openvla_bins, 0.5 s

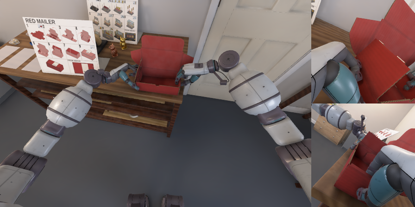R 140 -119 700, -38 42 83, -91 -34 -25, 0, tips 23 47 151, 24 73 154, 9 57 78. L -91 -151 719, 89 37 28, -22 87 -45, 82, tips 21 14 151, 30 -47 86, 10 -130 157. Base. Camera 1345, 0 -54 -84

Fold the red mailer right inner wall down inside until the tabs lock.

128 119 114 128 128 128 0 128 128 128 128 128 128 128 128 128 128 128 128 128 128 128 144 128 128 128 128 128 128 128 128 128 128 128 128
